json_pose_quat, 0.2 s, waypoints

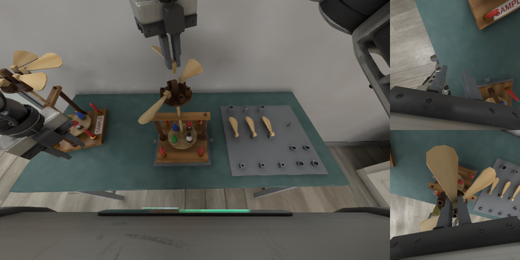R 432 57 1152, 3 1 -100, 52 -86 0, 12. L 270 360 982, 0 0 -100, 89 -46 0, 34. Base. Head 0 57. Camera 110 0 1333, 55 0 -84, 0 -100 0
{"right": {"position": [0.432, 0.057, 1.152], "rotation": [0.003, -0.963, -0.268, -0.014], "gripper": 0.012}, "left": {"position": [0.270, 0.360, 0.982], "rotation": [0.001, 0.854, 0.520, 0.001], "gripper": 0.034}, "base": [0.000, 0.000, 0.000], "head": [0.001, 0.994]}

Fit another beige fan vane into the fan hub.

{"right": {"position": [0.433, 0.057, 1.147], "rotation": [0.004, -0.963, -0.268, -0.015], "gripper": 0.000}}
